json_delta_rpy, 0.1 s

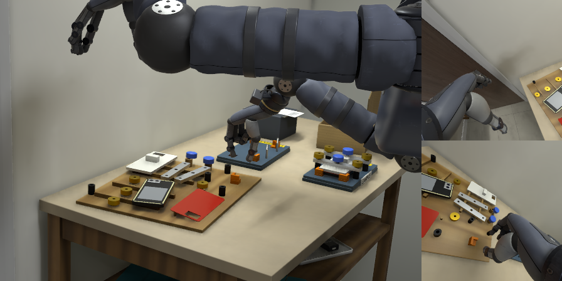R 455 -391 72, 0 -1 -100, 94 -34 0, 18, tips 15 24 124, 15 70 126, 6 44 75, -10 40 66, -22 39 59. L 611 -3 357, 0 0 -100, -100 0 0, 96, tips 15 12 123, 21 -106 124, 4 -106 125, -13 -107 122, -28 -104 102. Base. Camera 72 1142 578, 28 -92 -29, -95 -30 6

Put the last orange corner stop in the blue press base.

{"right": {"position": {"x": 1.0, "y": 6.7, "z": -1.5}, "rotation": {"roll": 0.2, "pitch": 0.0, "yaw": 4.1}, "grip": 0.18}}
